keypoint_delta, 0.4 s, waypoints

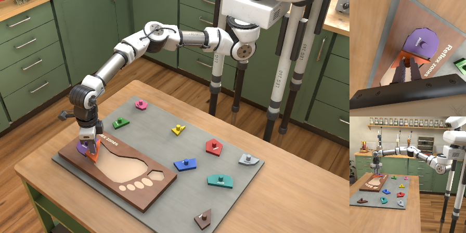R -277 931 865, -1 100 -1, -5 1 100, 14. Base. Camera 1000, 1 67 74, 100 -1 0

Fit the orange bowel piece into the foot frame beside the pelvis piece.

R498507500500500514501499487 B500500500
